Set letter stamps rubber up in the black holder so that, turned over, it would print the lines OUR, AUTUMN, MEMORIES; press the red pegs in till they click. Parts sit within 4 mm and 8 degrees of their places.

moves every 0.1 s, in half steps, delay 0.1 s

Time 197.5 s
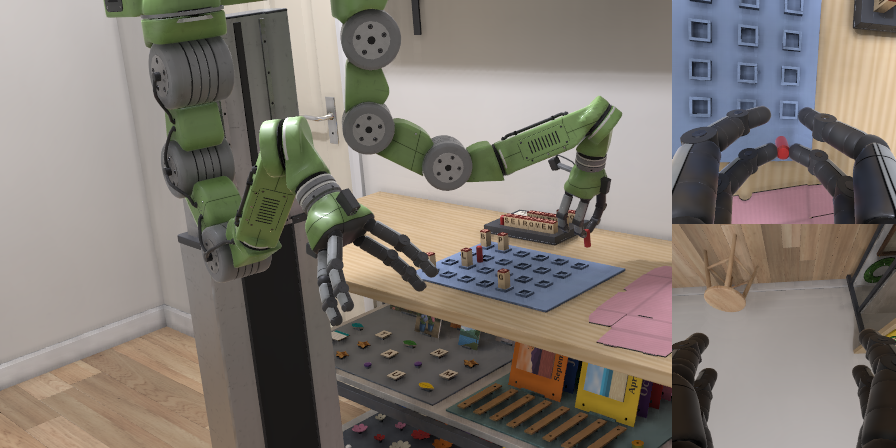C516 R500600537544571445578500562126t518426647i518574647m482574647r482426647e443606621 L611643724490595530573486566023t518520647i518480647m482487645r482512645e542596703

L500496622
L500498626
L498498626
L498498626
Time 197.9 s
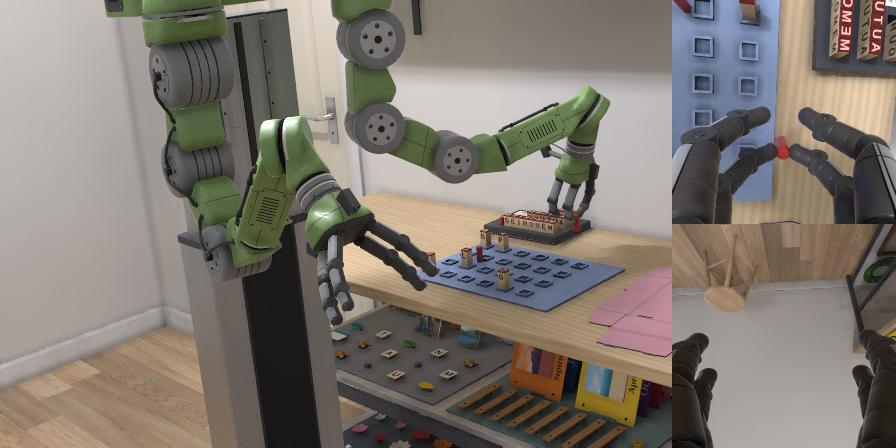C516 R500600537544571445578500562126t518426647i518574647m482574647r482426647e443606621 L612642746490595530573487567023t518520647i518480647m482487645r482512645e545596709

L498498624
L500496626
L500498626
L498498628
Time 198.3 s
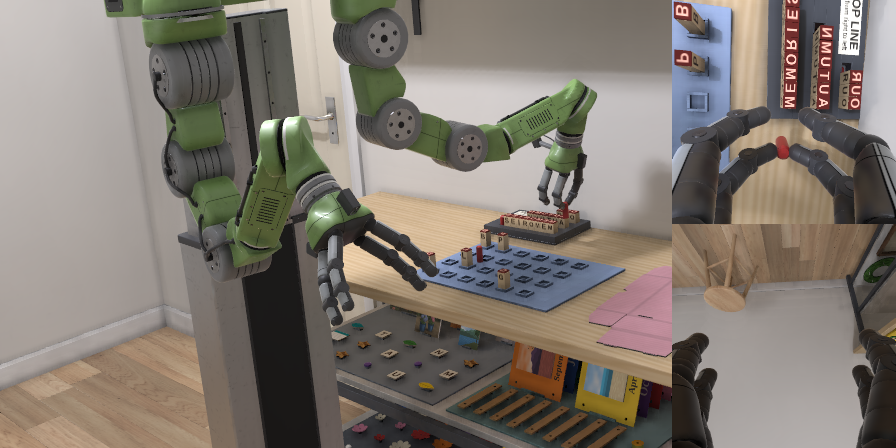C516 R500600537544571445578500562126t518426647i518574647m482574647r482426647e443606621 L612642773489595530573487567023t518520647i518480647m482487645r482512645e551592721

L498498624
L499498610
L500502590
L500508560
